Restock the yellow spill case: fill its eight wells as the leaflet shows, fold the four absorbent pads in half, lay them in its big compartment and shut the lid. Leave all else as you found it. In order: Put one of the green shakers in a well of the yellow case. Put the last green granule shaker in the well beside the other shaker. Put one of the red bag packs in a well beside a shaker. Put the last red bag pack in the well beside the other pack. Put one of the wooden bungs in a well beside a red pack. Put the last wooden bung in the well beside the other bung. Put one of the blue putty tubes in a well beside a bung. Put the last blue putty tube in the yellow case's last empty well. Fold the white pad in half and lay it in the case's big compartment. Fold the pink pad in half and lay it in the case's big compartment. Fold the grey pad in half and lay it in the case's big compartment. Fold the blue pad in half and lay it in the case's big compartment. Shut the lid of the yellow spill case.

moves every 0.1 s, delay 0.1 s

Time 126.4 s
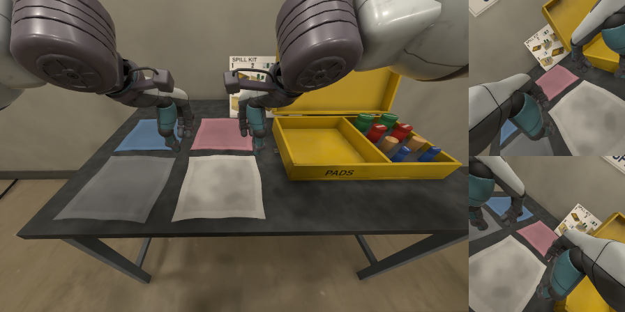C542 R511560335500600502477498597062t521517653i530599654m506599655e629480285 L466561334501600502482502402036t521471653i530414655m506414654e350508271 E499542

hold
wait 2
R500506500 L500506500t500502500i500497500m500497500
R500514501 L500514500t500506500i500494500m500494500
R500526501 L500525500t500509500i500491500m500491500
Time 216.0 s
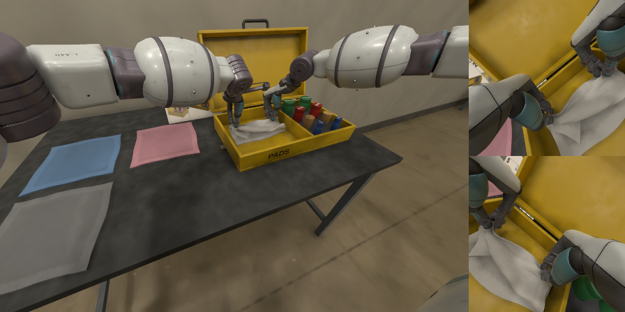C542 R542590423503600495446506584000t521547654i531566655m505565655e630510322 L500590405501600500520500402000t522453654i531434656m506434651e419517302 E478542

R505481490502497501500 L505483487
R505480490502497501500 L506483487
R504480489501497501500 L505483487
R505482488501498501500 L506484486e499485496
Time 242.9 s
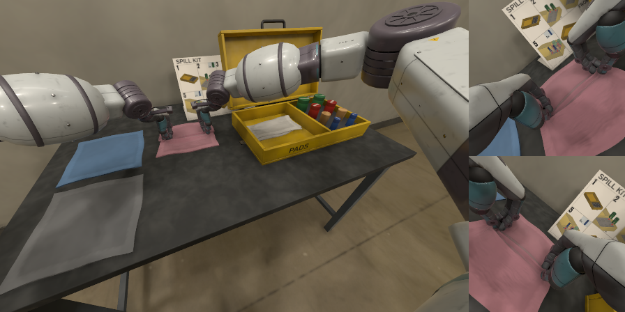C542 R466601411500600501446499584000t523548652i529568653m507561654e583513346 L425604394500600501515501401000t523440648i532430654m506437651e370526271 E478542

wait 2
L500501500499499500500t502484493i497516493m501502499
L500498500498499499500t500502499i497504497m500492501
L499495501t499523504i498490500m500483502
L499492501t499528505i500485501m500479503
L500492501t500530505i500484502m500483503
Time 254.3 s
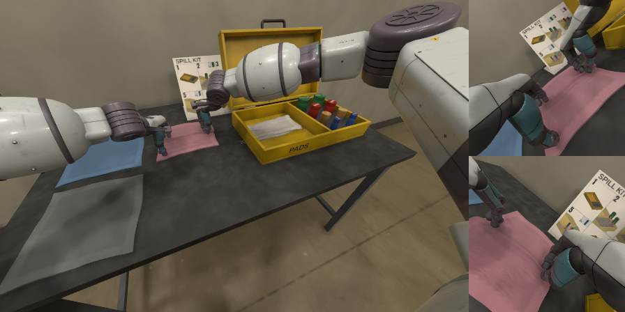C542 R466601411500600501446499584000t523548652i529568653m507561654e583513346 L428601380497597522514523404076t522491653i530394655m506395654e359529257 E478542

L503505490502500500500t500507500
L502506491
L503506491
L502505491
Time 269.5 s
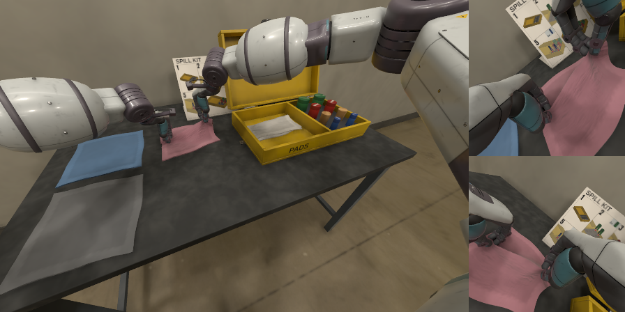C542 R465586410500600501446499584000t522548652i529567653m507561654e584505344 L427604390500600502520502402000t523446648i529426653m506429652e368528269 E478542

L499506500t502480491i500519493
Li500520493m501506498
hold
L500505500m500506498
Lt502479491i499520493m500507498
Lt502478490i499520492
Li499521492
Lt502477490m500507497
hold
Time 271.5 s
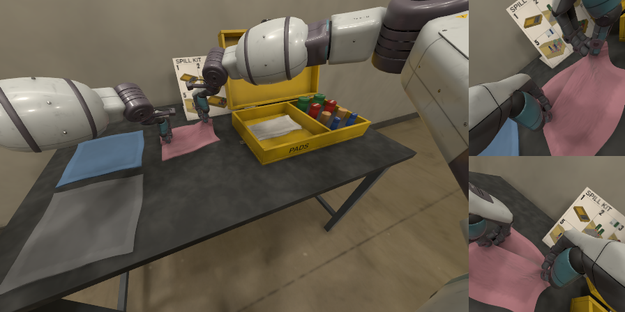C542 R465586410500600501446499584000t522548652i529567653m507561654e584505344 L427604390499600502520502402000t524446650i530427654m505432652e368528269 E478542

R502499501 L500497500
R502498500 L500494500t502476489i499523491
R502497499 L500491500m501507497
R501496499 L500489499t502475489
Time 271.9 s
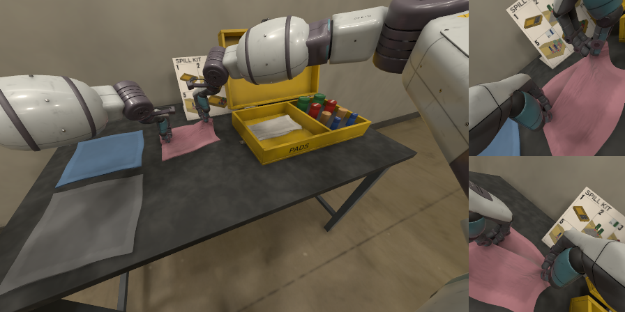C542 R466585410500600501446499584000t522548652i529567653m507561654e584505343 L427602390499600501520501402000t524446650i530427654m505432652e368527268 E478542

R501495499500499500500 L500488499m501507497
R501494498e504500499 L499486499t502475488
R502493498499499500500e505501499 L499483499t502475488i500524490m501508496
R502493498499499500500 L500480499
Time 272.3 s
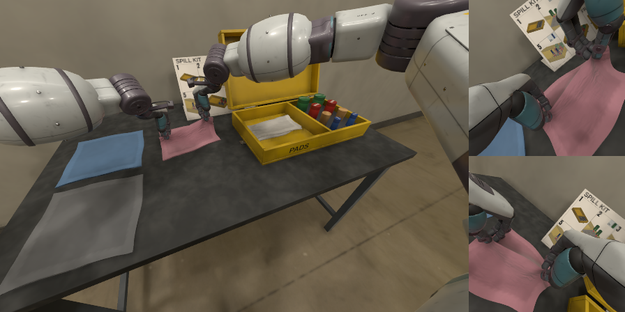C542 R467583410500600501445499584000t522548652i529567653m507561654e586505343 L427597389499600501520501402000t523446651i529426655m506432653e368525268 E478542

R502493498 L500480499499500499500
R501491497500499500500 L500479499t502474488e500489498
R502489495 L499479498499501500500e501487499
R504486493499499500500 L501479497e500486497
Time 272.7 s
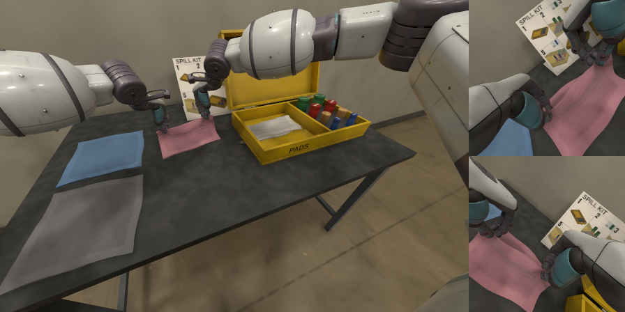C542 R467580409500600500444500583000t522548652i529567653m507561654e587504342 L427589389500600500520500402000t524446651i531427655m506432653e367521267 E478542

R507484491 L503479495
R507481490 L505476493m500509496
R507481488 L507476490
R507479488 L508476488
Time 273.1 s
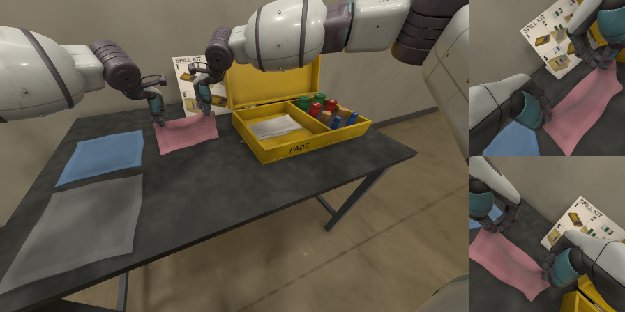C542 R470573405500600500443500582000t523548652i528567653m507561654e591501340 L428579387500600500519500402000t524446651i531426655m506432653e367515265 E478542

R508480488 L508477488e500487496
R509481488 L508476489i498525490e500485495
R511483487 L510477488e500486495
R515485486 L512481487e501489497
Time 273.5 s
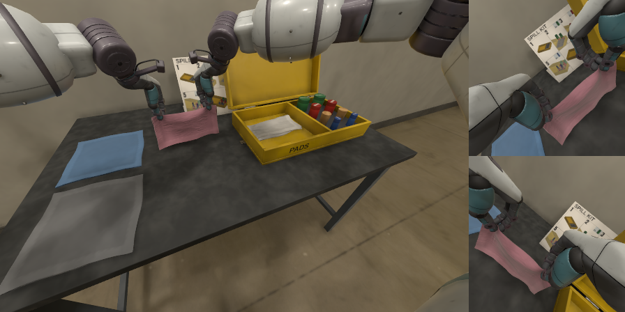C542 R473565400499600500443500582000t523548652i528567653m507561654e596497337 L431570382500600500519500402000t524446651i530427655m505433653e367511263 E478542

R517487486 L516483486t503473487e502489498
R520489485 L520485485e503488499
R522491485 L523489483e503491500
R521492485 L524490483t503473487e504491501
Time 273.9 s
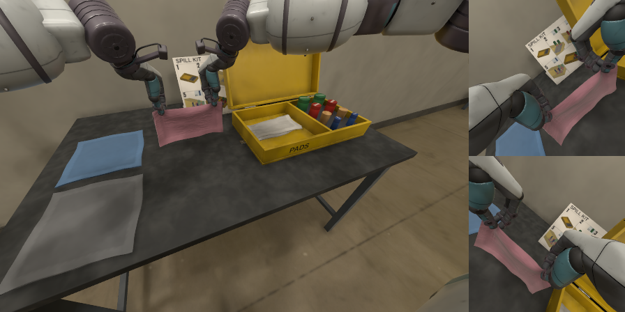C542 R480559394499600500443500582000t523548652i528567653m507561654e604495333 L437562376500600500519500402000t523446651i528427655m505434653e367506261 E478542

R518493487 L522492485e505493503
R513495491 L516493489e504493502
R508497495 L510497493e503494501
R503499497 L505499497e502497501
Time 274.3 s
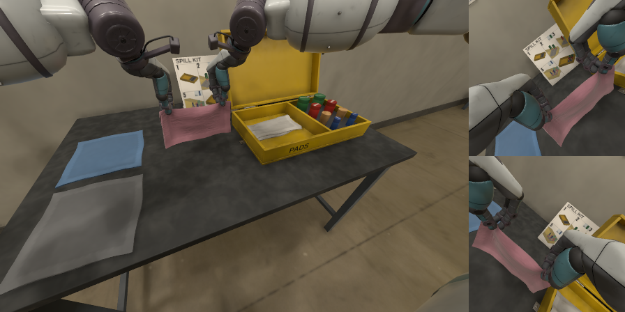C542 R488557389499600500444500583000t523548652i528567653m507561654e612496329 L446559370500600500519500402000t523446651i528427655m505434653e368503262 E478542

hold
hold
hold
hold
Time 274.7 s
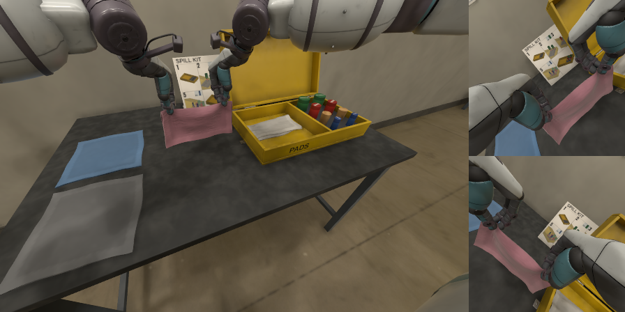C542 R489556388500600499443500582000t523548652i528567653m507561654e613496329 L447558369500600500519500402000t523446651i528427655m505434653e369502262 E478542

hold
hold
hold
hold
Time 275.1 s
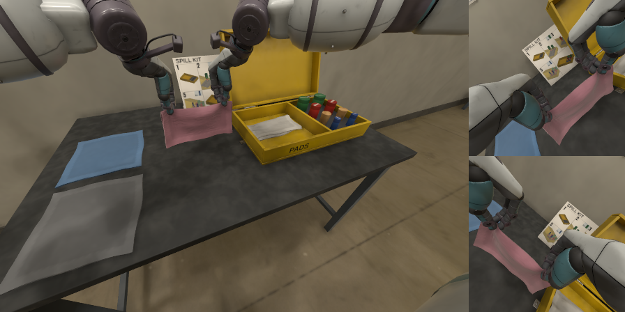C542 R489556388500600499443500582000t523548652i528567653m507561654e613496329 L447558370500600500519500402000t523446651i528427655m505434653e369502262 E478542

hold
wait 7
R506498499 L506499498
R513497497 L513497496
R525494494 L525494494
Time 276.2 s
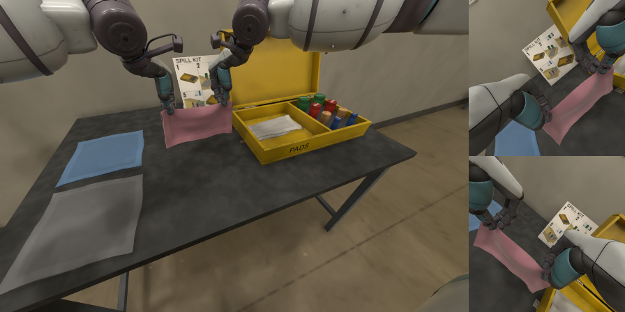C542 R489556388500600499443500582000t523548652i528567653m507561654e614496328 L448558369500600500519500402000t523446651i528427655m505434653e369502262 E478542

R534492491 L534491492
R539491490 L540491490e519487515
R540492491e534515480 L541491491e521485515
R541493493 L542493494e524487518
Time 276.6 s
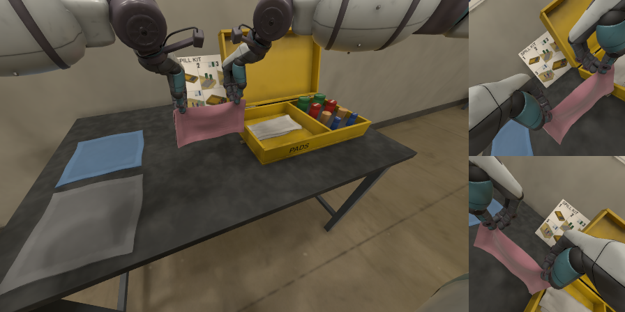C542 R502553385500600500444500583000t523548652i528567653m507561654e625498322 L461555366500600500519500402000t523446651i528427655m505434653e375499267 E478542

R543496496 L543496497e527490521
R546498499 L546498499e530492523
R548500501 L548499501e533493524
R548499501 L549500501e535494524
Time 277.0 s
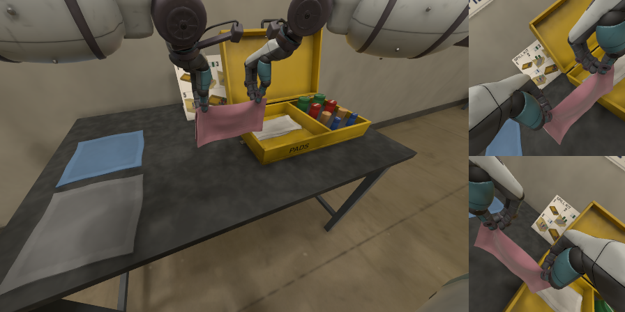C542 R520551383499600500444500583000t523548652i528567653m507561654e640506312 L479553365500600500519500402000t523446651i528427655m505434653e386494275 E478542

R548499501 L549499501e537493523
R548499501 L548499502e537493521
R547500502 L548499502e538495520
R545501503 L546500503e537496518
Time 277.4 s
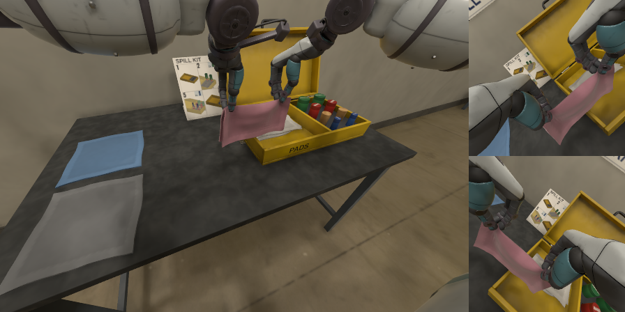C542 R540551384499600500444500583000t523548652i528567653m507561654e651516302 L499553365500600500519500402000t523446651i528427655m505434653e401491285 E478542

R542502505 L543502505e536499517
R539502508 L538503508e535501516
R536504509 L535505509e533504515
R534505510 L534504510e532503513
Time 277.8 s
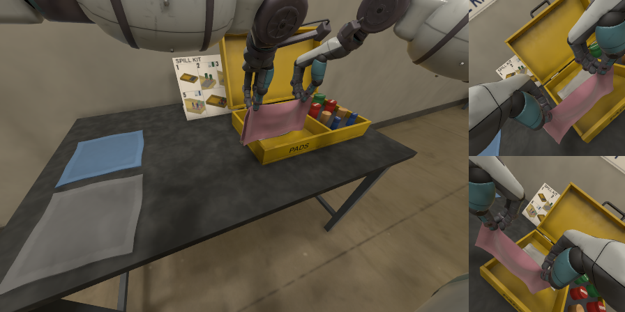C542 R558551386499600500444500583000t523548652i528567653m507561654e658524293 L517553368500600499519500402000t523446651i528427655m505434653e416491293 E478542

R534506510 L534505510e531512515
R530508509 L531508509e526522516
R525511508 L525513508e522522514
R516517506 L516517506e515515509
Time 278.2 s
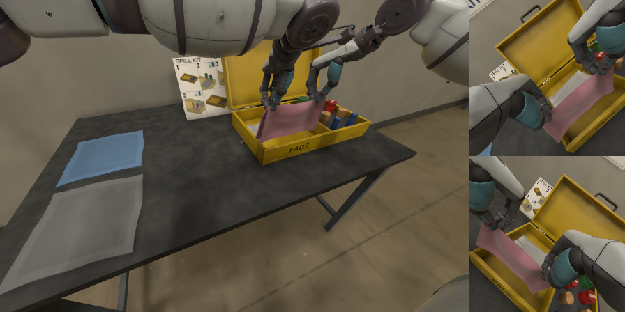C542 R572554390499600499444500583000t523548652i528567653m507561654e662530288 L531556372500600499519499402000t523446651i528427655m505434653e429496299 E478542

R509521504 L509521504e509511506
R505523503 L504523504e503514505
R503522505 L503523505500500499500e501522507
R500522507 L500521507e499529508
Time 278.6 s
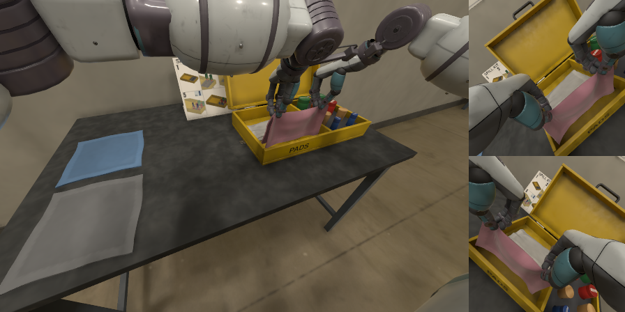C542 R577562392500600499444500583000t523548652i528567653m507561654e663533286 L536564374500600500519500402000t523446651i528427655m505434653e434501303 E478542

R497518510 L498519510e498525506
R495516512 L495518512
R494514515 L494514515
R493513517 L492512518
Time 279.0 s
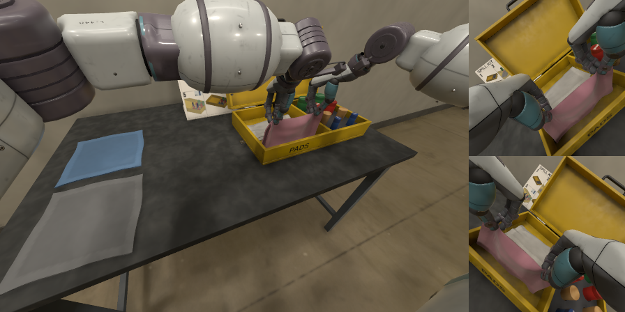C542 R577570396500600499444501583000t523548652i528567653m507561654e662532287 L535572378500600499519499402000t523446651i528427655m505434653e434511305 E478542

R492513519501500500500 L492512519
R492513521 L491513520e499518503
R491513521 L492513520e500524504
R492513520 L491514520e499523503
